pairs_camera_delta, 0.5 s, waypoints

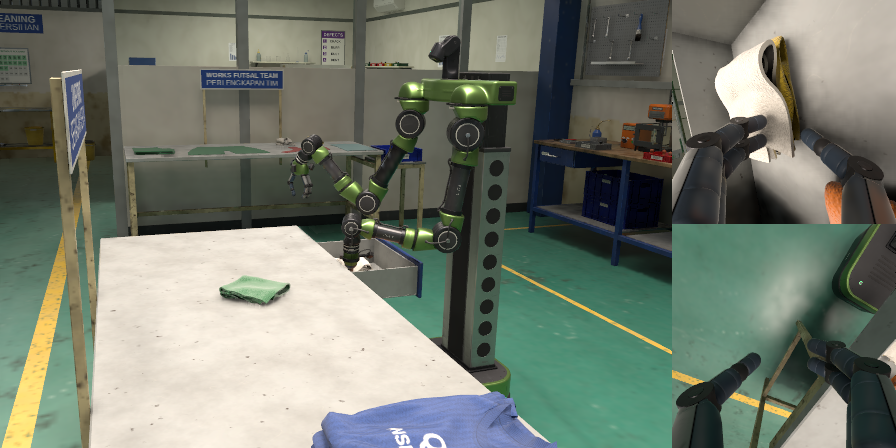R -162 -133 2835, -2 97 23, 77 16 -61, 50, tips 0 -34 145, 12 33 146, -12 33 147. L 53 178 2489, -2 51 86, 0 86 -51, 36, tips 0 27 145, 12 -27 147, -12 -26 146. Base. Camera 1441, 1 -97 -23

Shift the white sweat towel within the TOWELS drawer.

R: position x=+0 y=+0 z=+0 grip=-1 thumb thumb_x=+0 thumb_y=+0 thumb_z=+0 index index_x=+0 index_y=+1 index_z=+0 middle middle_x=+0 middle_y=+1 middle_z=+0 | L: position x=+2 y=-6 z=-25 rotation rx=-0.1 ry=-0.1 rz=+0.0 grip=-1 thumb thumb_x=+0 thumb_y=+1 thumb_z=+0 index index_x=+0 index_y=-1 index_z=+0 middle middle_x=+0 middle_y=-1 middle_z=+1 | base forward=+0 left=+0 turn_left=+0.0
